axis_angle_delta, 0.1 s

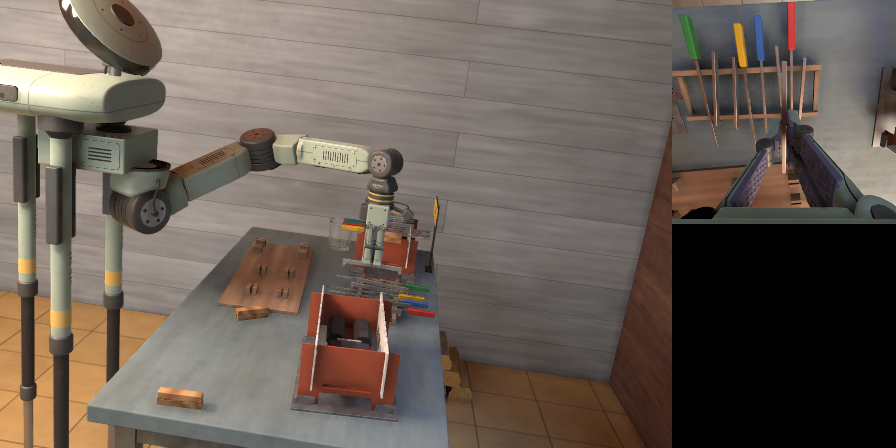R 787 133 143, 0 1 -100, -5 -100 -1, 5. Base. Camera 815 -1494 659, -8 96 -26, 99 11 11

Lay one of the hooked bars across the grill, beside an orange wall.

position: -0.5 -5.4 1.5; rotation: -0.27 0.04 0.96 2.0; gripper: 0.0
base: 0.0 0.0 0.0
